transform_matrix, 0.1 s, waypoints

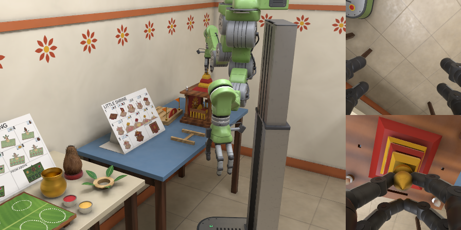R 155 -701 350, 1 -1 -100, -20 -98 0, 14, tips 19 -15 146, 18 15 146, -18 5 143, -18 -5 143. L 181 560 312, 0 1 -100, -27 96 1, 92, tips 19 54 147, 18 -54 147, -18 -54 146, -18 54 147. Base. Camera 286 1676 895, 4 -94 -34, -100 -5 0
right matrix: 0.981 -0.195 0.006 0.155 -0.195 -0.981 -0.005 -0.701 0.007 0.004 -1.000 0.350; gripper: 0.014; thumb: 0.019 -0.015 0.146; index: 0.018 0.015 0.146; middle: -0.018 0.005 0.143; ring: -0.018 -0.005 0.143
left matrix: -0.962 -0.274 -0.002 0.181 -0.274 0.962 0.005 0.560 0.001 0.006 -1.000 0.312; gripper: 0.092; thumb: 0.019 0.054 0.147; index: 0.018 -0.054 0.147; middle: -0.018 -0.054 0.146; ring: -0.018 0.054 0.147
base: 0.000 0.000 0.000

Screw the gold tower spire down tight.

right matrix: 0.791 -0.612 0.004 0.158 -0.612 -0.791 0.002 -0.693 0.002 -0.004 -1.000 0.350; gripper: 0.001; thumb: 0.019 0.005 0.137; index: 0.018 -0.012 0.133; middle: -0.018 -0.012 0.134; ring: -0.018 0.011 0.134
left matrix: -0.962 -0.274 0.001 0.182 -0.274 0.962 0.002 0.560 -0.002 0.002 -1.000 0.312
